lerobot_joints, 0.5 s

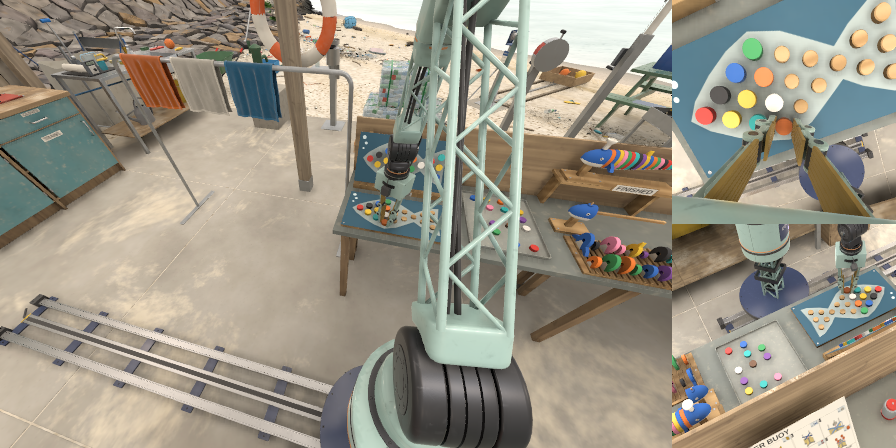R joints 32 42 121 1 16 38, 577 -347 42, 0 0 -100, -94 -33 0, 30. Torso joints 163. Base. Camera 51 173 772, 60 -32 -73, -46 -89 0
{"j1.pos": 32.5, "j2.pos": 42.5, "j3.pos": 121.2, "j4.pos": 0.6, "j5.pos": 16.2, "j6.pos": 37.8, "grip.pos": 17, "t1.pos": 162.5, "forward.pos": 0.0, "left.pos": 0.0, "turn_left.pos": 0.0}

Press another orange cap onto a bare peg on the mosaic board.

{"j1.pos": 32.5, "j2.pos": 42.4, "j3.pos": 121.1, "j4.pos": 0.7, "j5.pos": 16.6, "j6.pos": 38.3, "grip.pos": 25, "t1.pos": 163.0, "forward.pos": -0.1, "left.pos": 0.0, "turn_left.pos": 0.0}
